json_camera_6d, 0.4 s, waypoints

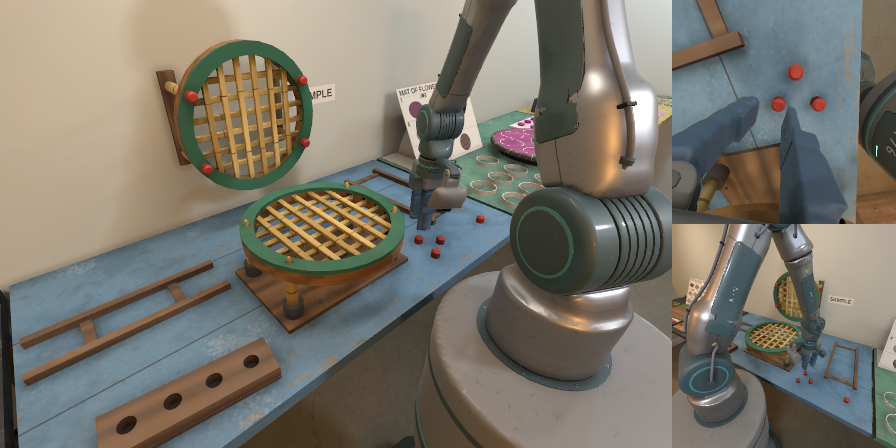R 213 0 842, 0 85 53, 17 52 -83, 32. Base. Camera 516, 0 -84 -54
{"arm": {"position": [0.213, 0.000, 0.842], "rotation": [0.985, -0.091, 0.149, 0.174, 0.524, -0.834], "gripper": 0.032}, "base": [0.000, 0.000, 0.000]}

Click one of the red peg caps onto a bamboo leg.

{"arm": {"position": [0.214, 0.042, 0.868], "rotation": [0.985, -0.091, 0.149, 0.175, 0.524, -0.834], "gripper": 0.032}, "base": [0.000, 0.000, 0.000]}
